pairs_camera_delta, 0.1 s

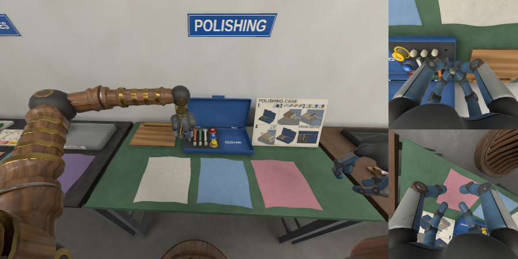R 541 166 438, 0 75 66, -93 -25 29, 50, tips 0 -35 179, 34 0 179, 0 34 179, -34 0 179. L -55 30 757, 1 59 80, -73 55 -40, 13, tips 0 15 178, 16 0 178, 0 -17 178, -16 0 178. Base. Camera 1494, 0 -75 -66

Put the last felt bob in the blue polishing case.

R: position x=+0 y=+0 z=+0 grip=+1 index index_x=+0 index_y=+0 index_z=+0 middle middle_x=+0 middle_y=+0 middle_z=+0 ring ring_x=+0 ring_y=+0 ring_z=+0 | L: position x=+18 y=+19 z=+3 rotation rx=-0.2 ry=+0.1 rz=+0.0 grip=-12 thumb thumb_x=+0 thumb_y=-9 thumb_z=-5 index index_x=-13 index_y=+0 index_z=-7 middle middle_x=+0 middle_y=+12 middle_z=-6 ring ring_x=+12 ring_y=+0 ring_z=-7 | base forward=+0 left=+0 turn_left=+0.0
